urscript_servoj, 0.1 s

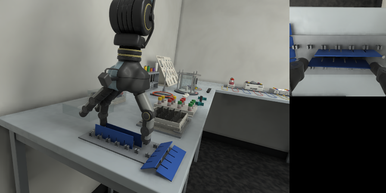R joints -9 70 20 107 101 -20 -83, 569 260 48, 1 0 -100, 100 -4 1, 120, tips 0 -69 179, 30 126 155, 0 74 180, -30 126 155. Torso joints 786. Camera 352 608 235, 41 -88 -23, -89 -44 9
servoj([-0.1651, 1.2276, 0.3560, 1.8603, 1.7545, -0.3437, -1.4403])
rq_move(54)
set_thumb([0.000, -0.069, 0.179])
set_index([0.030, 0.126, 0.155])
set_middle([0.000, 0.074, 0.180])
set_ring([-0.030, 0.126, 0.155])
set_torso([0.786])

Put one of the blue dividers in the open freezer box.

servoj([-0.1476, 1.1895, 0.3726, 1.8940, 1.7659, -0.3551, -1.4514])
rq_move(79)
set_thumb([0.000, -0.060, 0.180])
set_middle([0.000, 0.061, 0.182])
